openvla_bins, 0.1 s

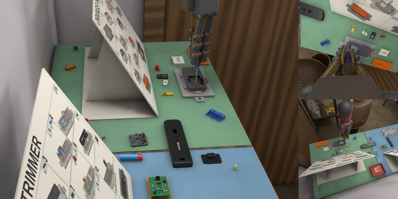R 124 -118 1119, -1 85 53, -44 -48 76, 14. Base. Camera 1418, 2 -85 -53

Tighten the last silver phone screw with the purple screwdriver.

128 129 129 128 128 128 10 128 128 128
